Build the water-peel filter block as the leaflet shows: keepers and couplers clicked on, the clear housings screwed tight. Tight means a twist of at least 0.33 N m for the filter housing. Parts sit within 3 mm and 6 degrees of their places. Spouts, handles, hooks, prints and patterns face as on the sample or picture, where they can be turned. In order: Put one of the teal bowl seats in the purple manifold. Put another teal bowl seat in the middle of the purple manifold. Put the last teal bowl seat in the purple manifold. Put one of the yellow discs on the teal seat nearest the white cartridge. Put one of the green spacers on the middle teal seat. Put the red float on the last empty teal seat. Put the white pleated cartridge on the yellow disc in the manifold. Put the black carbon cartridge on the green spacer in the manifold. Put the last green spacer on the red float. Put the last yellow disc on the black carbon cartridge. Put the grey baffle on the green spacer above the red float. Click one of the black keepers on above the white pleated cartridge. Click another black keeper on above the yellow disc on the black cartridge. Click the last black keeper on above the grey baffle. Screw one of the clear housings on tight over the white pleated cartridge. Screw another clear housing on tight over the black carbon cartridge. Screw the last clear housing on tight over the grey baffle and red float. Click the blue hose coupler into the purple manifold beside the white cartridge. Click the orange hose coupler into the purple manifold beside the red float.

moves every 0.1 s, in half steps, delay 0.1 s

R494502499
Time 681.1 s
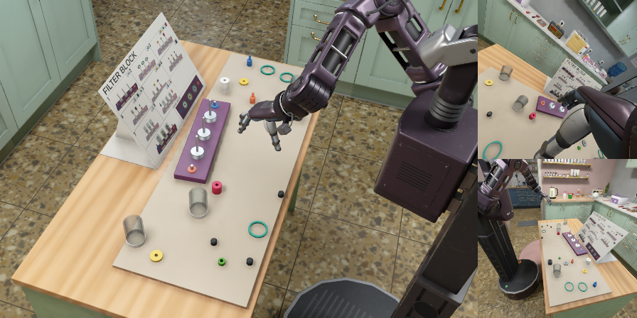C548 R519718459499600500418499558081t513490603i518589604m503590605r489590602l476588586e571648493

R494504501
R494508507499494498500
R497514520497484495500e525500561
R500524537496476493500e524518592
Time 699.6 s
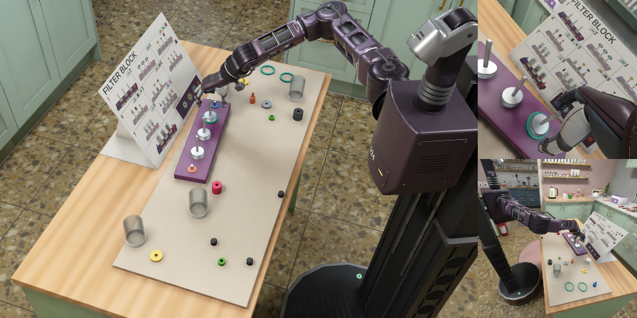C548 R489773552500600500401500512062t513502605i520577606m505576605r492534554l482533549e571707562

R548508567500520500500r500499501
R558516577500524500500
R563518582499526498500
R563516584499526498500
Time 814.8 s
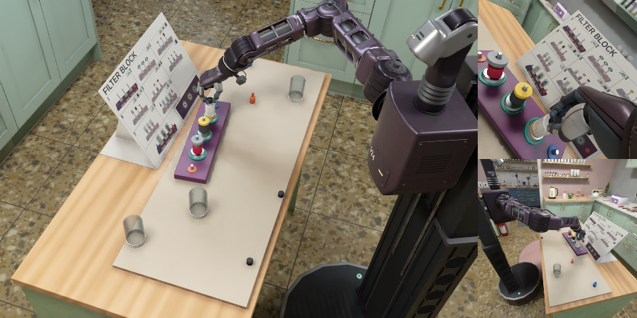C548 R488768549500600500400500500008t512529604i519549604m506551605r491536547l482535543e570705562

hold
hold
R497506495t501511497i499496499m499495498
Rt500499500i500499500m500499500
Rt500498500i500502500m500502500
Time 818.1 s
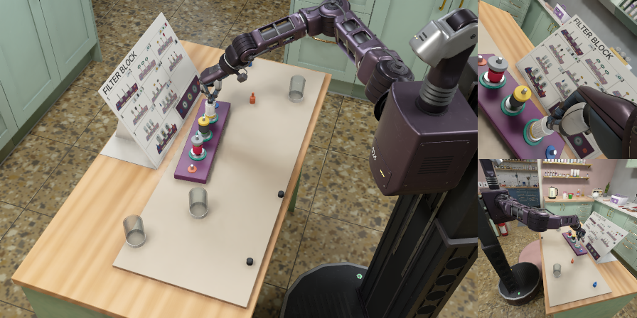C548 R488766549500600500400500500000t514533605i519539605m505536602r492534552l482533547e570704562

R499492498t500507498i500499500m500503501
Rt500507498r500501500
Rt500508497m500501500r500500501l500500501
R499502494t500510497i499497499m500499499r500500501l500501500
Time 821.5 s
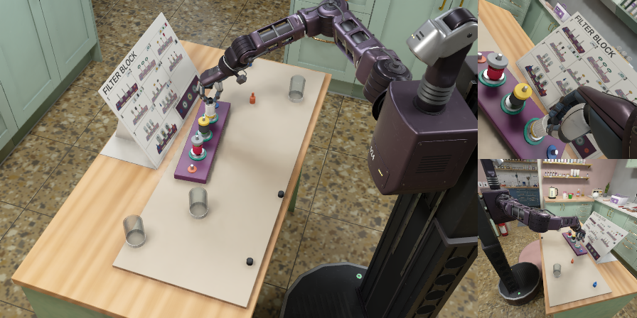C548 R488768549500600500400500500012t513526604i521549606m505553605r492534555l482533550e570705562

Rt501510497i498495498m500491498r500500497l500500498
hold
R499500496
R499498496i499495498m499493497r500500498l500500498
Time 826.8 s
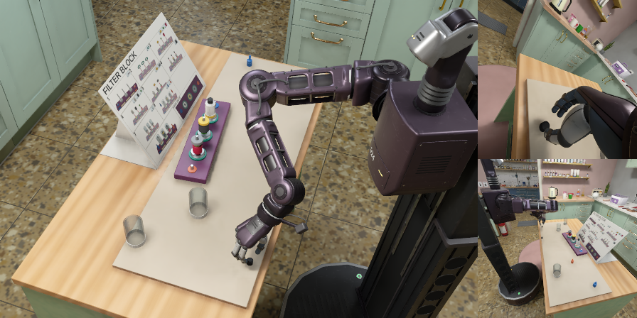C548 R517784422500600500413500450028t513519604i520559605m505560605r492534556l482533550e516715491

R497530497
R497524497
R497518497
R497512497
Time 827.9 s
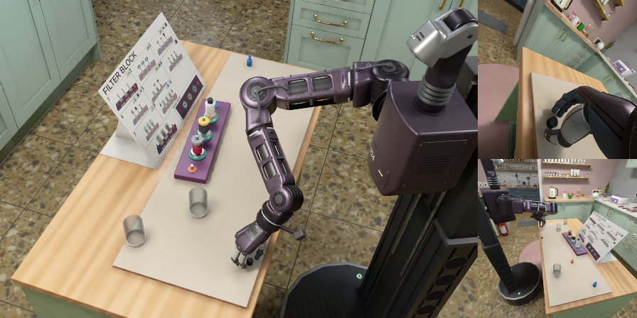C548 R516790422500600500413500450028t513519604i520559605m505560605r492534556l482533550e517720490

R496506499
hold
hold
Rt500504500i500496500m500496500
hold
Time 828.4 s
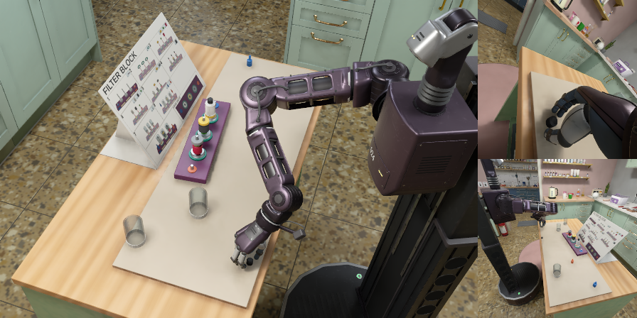C548 R516790423500600500413500450028t513519604i520559605m505560605r492534556l482533550e517720490

Rm500496500
Rt500503500i500496500m500496500
Rt500503500m500496500
Ri500496500m500496500
Rt499503500i500496500m500496500
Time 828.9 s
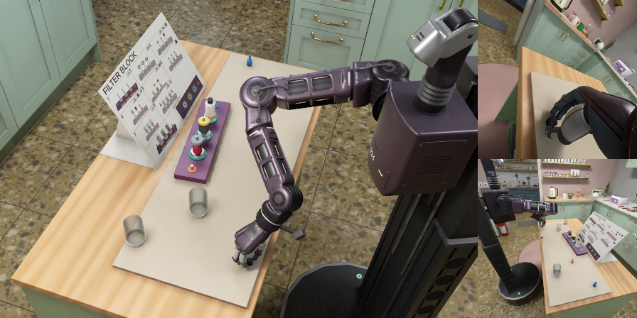C548 R516790423500600500413500450017t513524604i520554605m505554605r492534556l482533550e517720490

Rt499503500i500496500m500496500
Rt500503500i500496500m500496500
R497504497t500499500i500501500
Rt501506498i499498499m500498499r500500499
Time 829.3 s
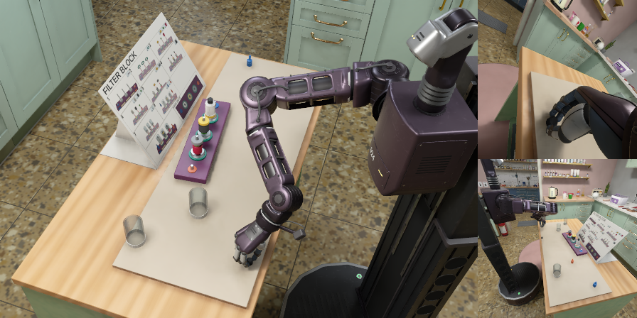C548 R516790423500600500413500450012t512525605i520550605m505550605r492534556l482533550e517720490

Rt501513496i499495498m500496497r500500498l500500498
R497502497t501515495i499493498m500495497r500500497l501500498
R495494503500502500500t501510497i499494498m500496498
R491484510r500500498l501501498
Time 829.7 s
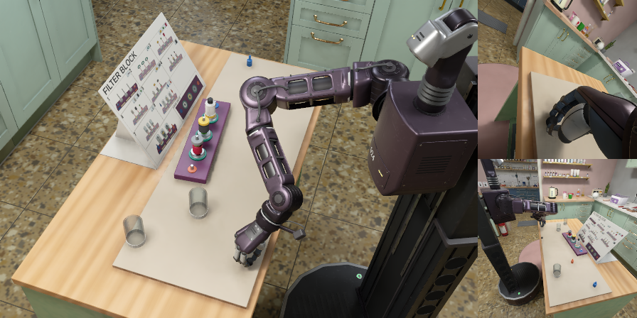C548 R516790423500600500413500450010t513527604i520551605m505549605r492533554l482533548e517719490

R487478530500504500500r500500498
R482474551500504500500r500500498l500500498
R473472574500506500500
R469474591502508499500r500500498l500500498
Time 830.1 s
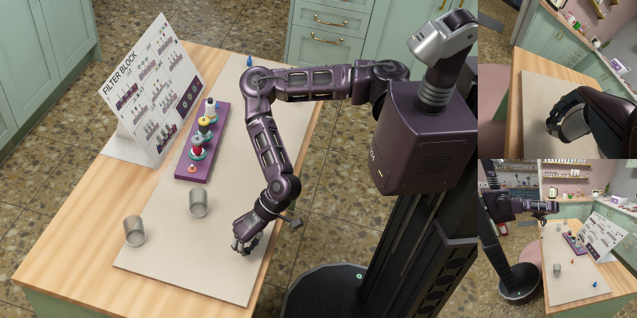C548 R514785429500600500412500452010t513527604i520551605m505549605r492534551l482534546e517715498

R467476597502510499500
R464474601500510500500
R464474601500510500500r500501498l500501498
R466476603502510499500
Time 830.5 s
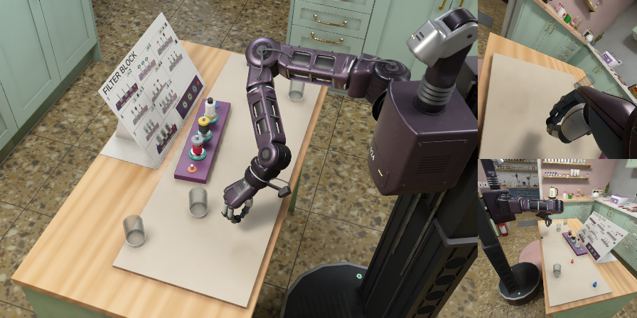C548 R507778451500600500409500459010t513527604i520551605m505549605r492533550l482534545e521707519

R466476605502510499500t501510497
R464476604500510500500t501511497i499493498m500495498r500501499l500501499e596484617
R464476603500510500500t501513496i499492497
R464476604502510500500t501514495i499491497m500494497
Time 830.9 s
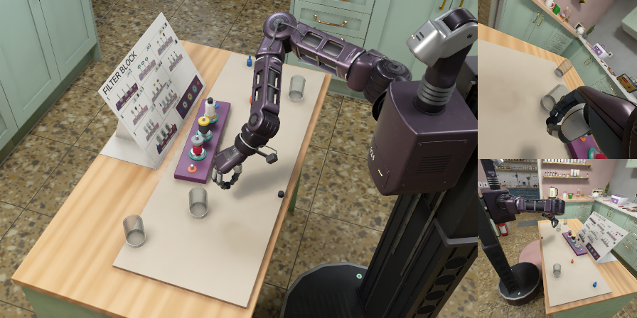C548 R501772473500600500406500465010t513527604i520551605m505549605r492534548l482535543e534702538

R464476603502510500500r499501499
R466478603500510498500i498492497
R466478605500510498500
R464480603502510500500
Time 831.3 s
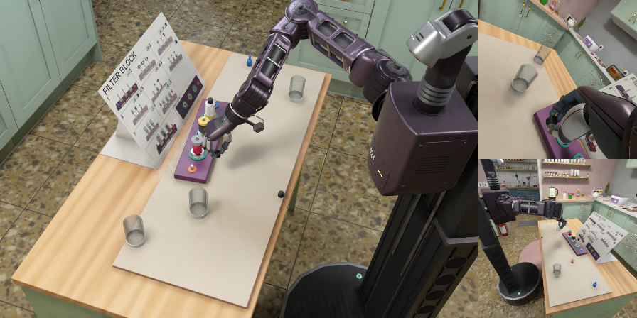C548 R494766496500600500404500472009t512528604i521550605m506549604r491536547l482535542e548699551

R464484603502510500500
R467488599500510500500
R471496582500508500500
R476504566502506500500
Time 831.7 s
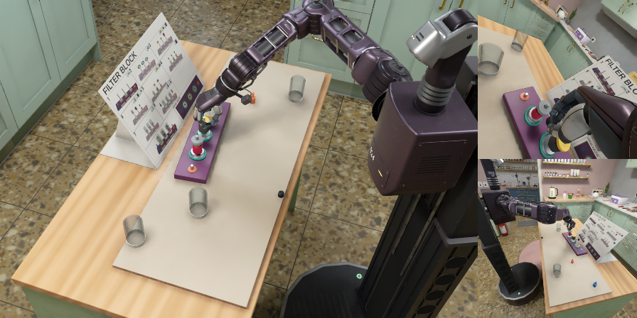C548 R487762519500600499402500479009t512528604i520550605m506549604r491536547l482535542e559700557

R484510543502506500500
R488512524
R492508508t502511497i499493498m499495499r500501500
Rt502509498i499494498m499496499
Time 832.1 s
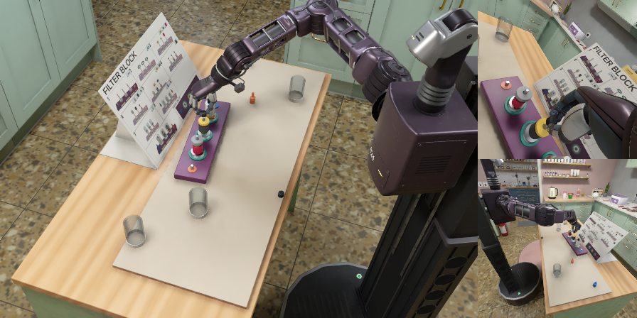C548 R483763530500600500401500483009t512528604i520550605m506549604r491536547l482535542e561701559

hold
R499504496m500497498
hold
hold
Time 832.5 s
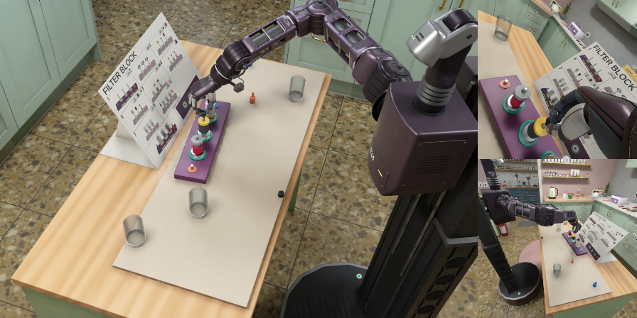C548 R483763530500600500401500483010t513527604i520551605m505549605r491536547l482535542e561701559

hold
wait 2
R499502494
hold
hold
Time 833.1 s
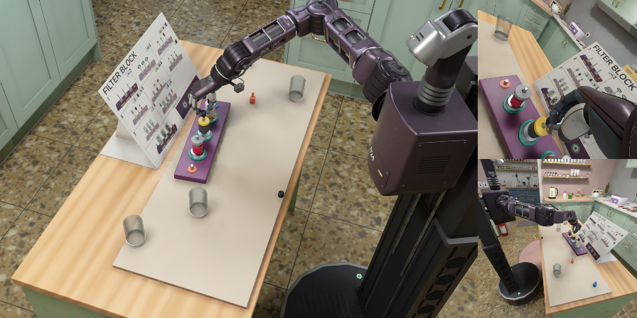C548 R483763530500600500401500483010t513527604i520551605m505549604r491536547l482535542e561701559

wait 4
R497510497500500498500
R499516498
R499520498
R499520498
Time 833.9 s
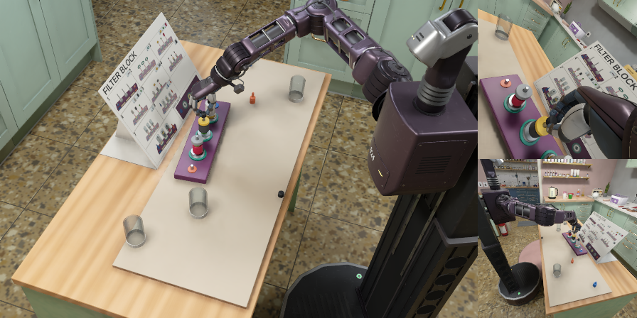C548 R483764530500600500401500483010t513527604i520551605m505549604r491536547l482535542e561701558

R497518497t500510497m500498500
R497516495
hold
Rt501511497i499493498m500497499
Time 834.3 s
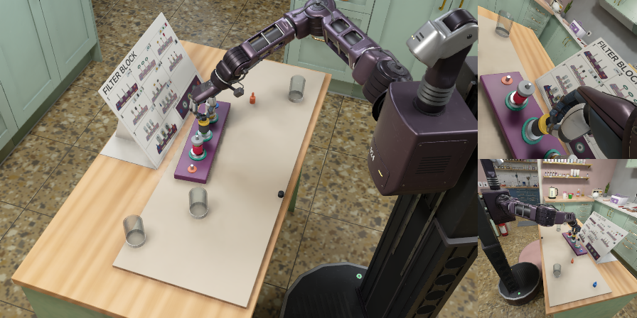C548 R483768530500600500401500483010t512527604i520550605m505549605r491536547l482535542e560702558

R497506497t502512496m500496498
Rt502514495i498492497m500495497
Rt502518493i498490496m500494497
R497514497t502520492i498489496m500493497
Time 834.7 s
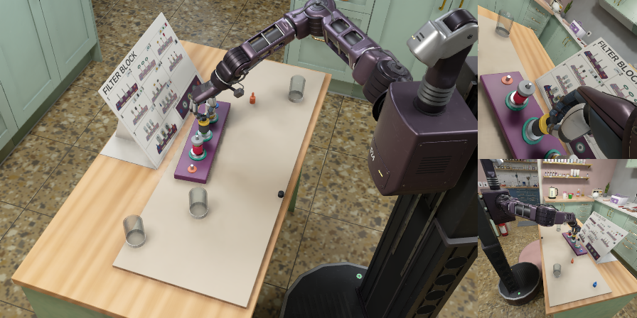C548 R483768530500600500401500483009t512527604i520550605m505549605r491536547l482535542e560702558

R499520498t503520492
R499526496
R497530495
R497526497i497491496m499493496
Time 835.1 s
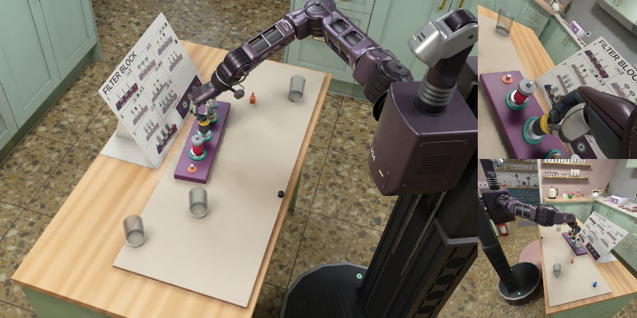C548 R483769530500600500401499483007t511528604i521549605m505547604r491536547l482535542e559702558

R499524498
R499514498
R497502497
R497496497
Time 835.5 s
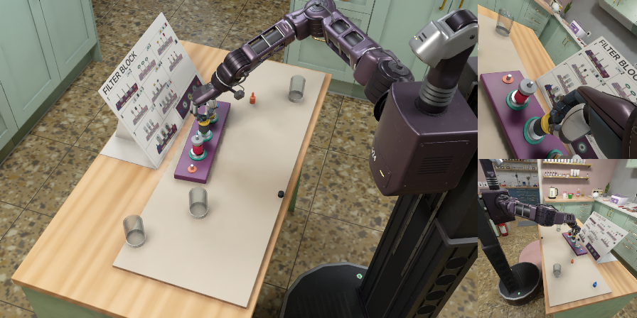C548 R483769530500600500401500483007t510528603i520549604m504547603r491536547l482535542e559702558

R497494497
R499496496
Rt502520492m500496498
hold
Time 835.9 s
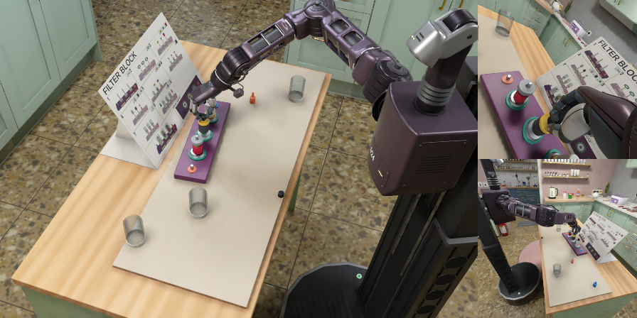C548 R483768530500600500401500483007t512528603i520550605m504546603r491536547l482535542e560702558

hold
R497506495t501510497i499494498m500497499
R497508495t501500500i500499500m500499500
R497506497t501498500i500502500m500501500
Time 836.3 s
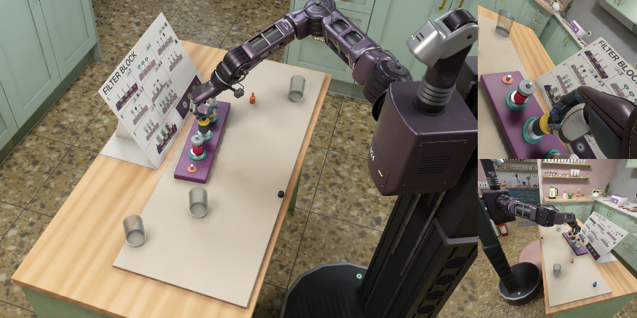C548 R483768530500600500401500483007t511529603i520551605m504546603r491536547l482535542e560702558

R497500497t501496500i500504500m500504500
R499486496t501495500i500506500m500508500r500500501l500500501
R499474496t501495500i500506500m501509501r500498505l501497503
R499480496i500503500r500499503l500499504
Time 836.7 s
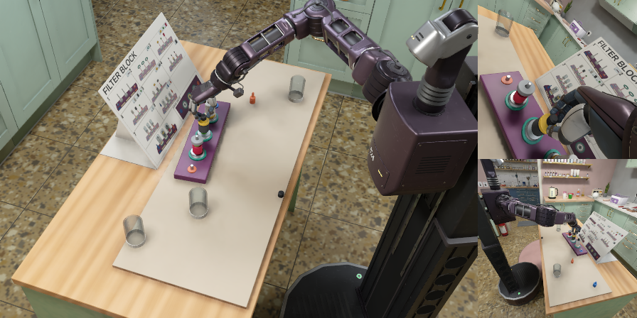C548 R483767530500600500401500483015t512524604i520554605m504550603r491536547l482535543e560702558

Rm501504501r500498505l501498505
Rm501502501r500500503
Rt500500501l501499503
Rt500504501i500496501m500497501r500500503l500500502
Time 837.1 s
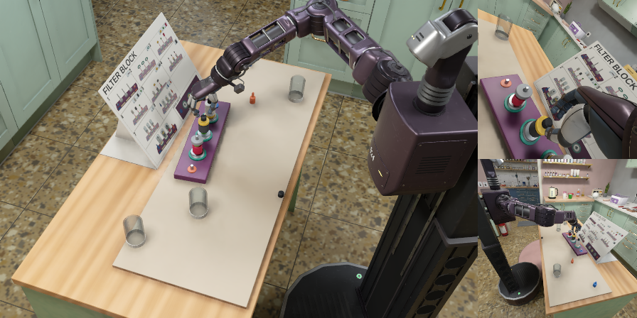C548 R483764530500600500401500483024t513521604i520558605m505557604r491534553l482533548e561702559

Ri500496500m500496500
Rt500505500i500495500m500495500r500499502
Rt500505500i500494500m500495500
Rt500505500m500495500
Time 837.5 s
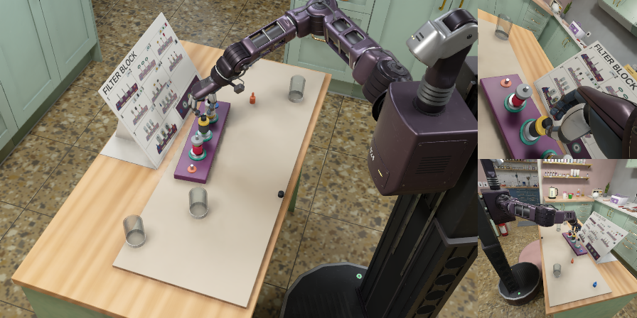C548 R483764530500600500401500483017t513525605i520554605m505554605r491534555l482533550e561702559

Rt500505500i500494500m500495500
Rt500505500i499494500m500495500
Rt500505500i499494500m500495500
Rt500505500i500494500m500495500
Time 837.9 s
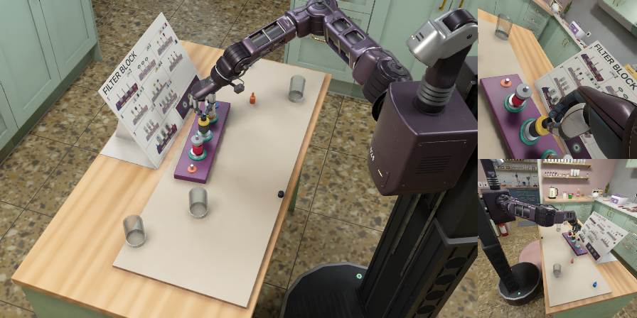C548 R483764530500600500401500483005t513530605i520547606m505548605r491534556l482533550e561702559

Rt500505500m500495500
Rt500505498i499495498m500498499r500500499
R497514495t501510497i498495498m499495498r500500498l501500499
R497524495t501507497i499498499m500497498r500500497l501500498
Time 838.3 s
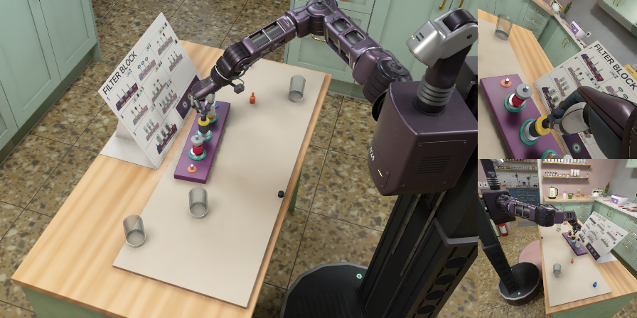C548 R483764530500600500401500483000t513534605i520541605m505543605r491534556l482533550e561702559

R499530498t501506499m500498500
R500538498t502510497i500497499m500497499r500500498l500500498
R500540498r500501498
R500536498l500501499
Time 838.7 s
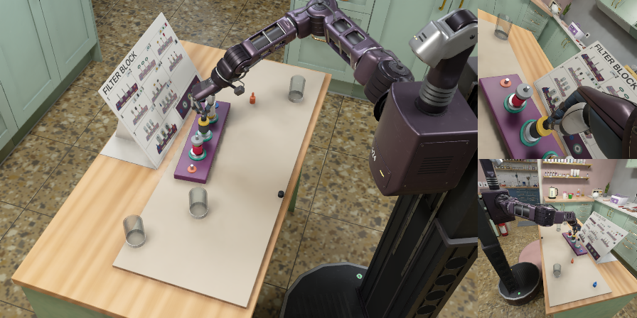C548 R483765530499600500401498483000t511534605i519538604m505540604r492534553l482533548e560702558

R500526500l500501499
R500516500
R500506498
R500498498
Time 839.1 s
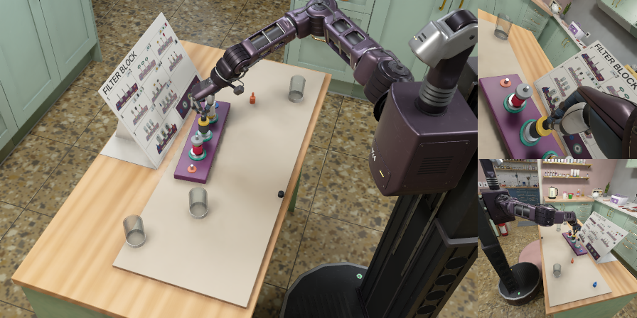C548 R483765530500600500401500483000t512534605i520538604m505541604r492535551l482534546e560702558

R501496496t501505498i500501500m500499500
Rt501505499r500500501l500500501
Rt501506498i499500500
Rt501508498i499499500m500497499
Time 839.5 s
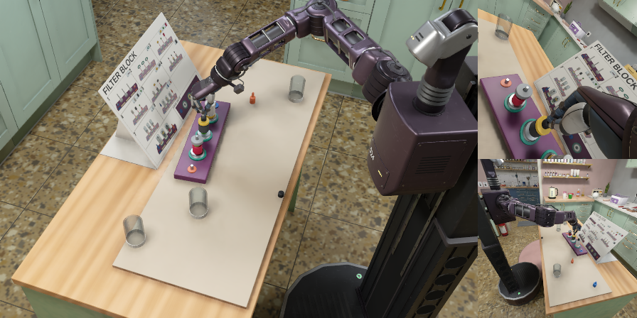C548 R483764530500600500401500483000t512534605i520540605m505542605r492535551l482534546e561702559

Rt501507498m500498499r500500501
Rt501508497m499497498
Rt501506498i499498499m499497499
Rt501508498i499497499m499497499
Rt501506498m500497499r500500499l501500499
Rt501502499i500501500m500501499l501500500
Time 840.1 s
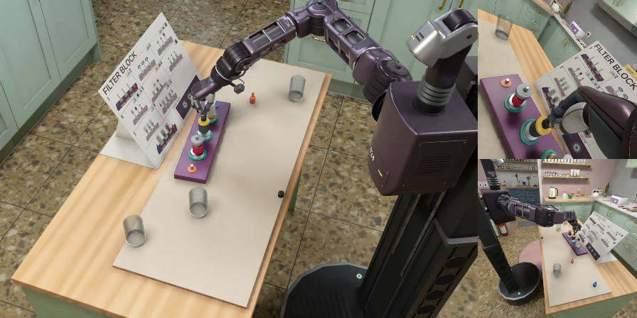C548 R483764530500600500401500483000t512536605i520542605m505542606r492534553l482534547e561702559

Rt500493500i501509501m501509500r500500501l500500501
Rt500486500i501515501m500516500
Rt500486500i501515501
Ri500512500r500500502l500500501
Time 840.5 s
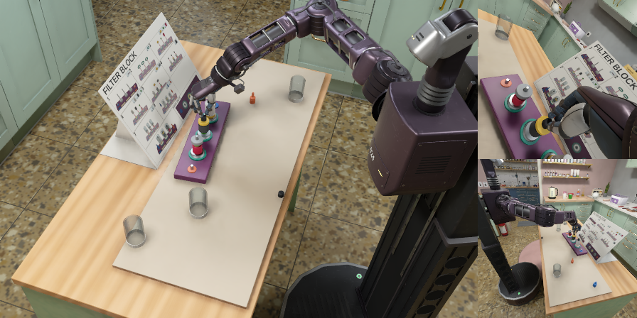C548 R483764530500600500401500483011t512528605i520550607m505553605r492534553l482534548e561702559

Ri499506499
Ri499502499
Rr500499501l500500501
hold
hold
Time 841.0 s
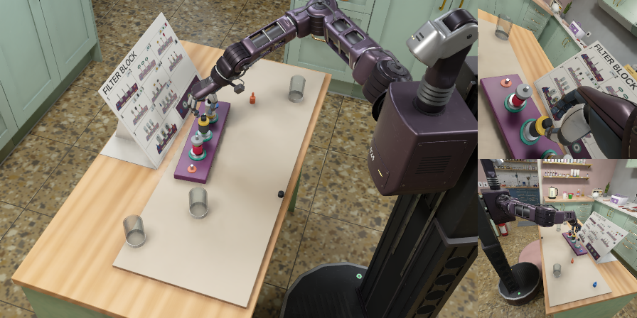C548 R483764530500600500401500483025t512521605i520558606m505558605r492534556l481534549e561702559

R497510497l501499501
R497518497
R497522495e525502508
R497520495
R499514496
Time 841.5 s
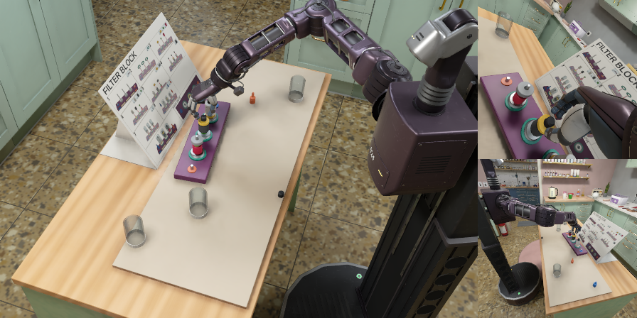C548 R483767530500600500401500483025t512521605i520558606m505558605r492533556l482533550e560702558

hold
hold
hold
Rt500506500i500494500m500495500
hold
